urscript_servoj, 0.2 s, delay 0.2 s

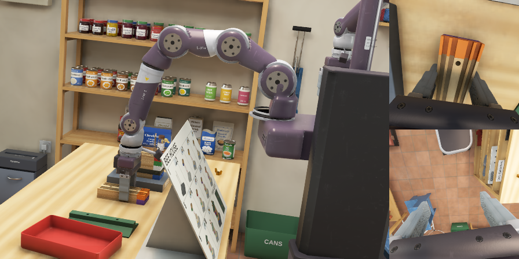R joints -24 0 17 112 0 51 24, 345 -58 357, 0 0 -100, 0 100 0, 94. L joints 83 59 21 84 0 15 -3, 108 593 21, 0 0 -100, -99 16 0, 57. Torso joints 891. Base. Camera -1407 432 611, 97 -2 -24, 1 -99 10
servoj([-0.4236, 0.0025, 0.2958, 1.9550, 0.0009, 0.8888, 0.4229]) # right
rq_move(0) # right
servoj([1.4517, 1.0379, 0.3631, 1.4722, 0.0009, 0.2638, -0.0459]) # left
rq_move(99) # left
set_torso([0.891])
set_base([0.000, 0.000, 0.0000])

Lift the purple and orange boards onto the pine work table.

rq_move(58) # left
set_base([0.000, 0.000, -0.0002])
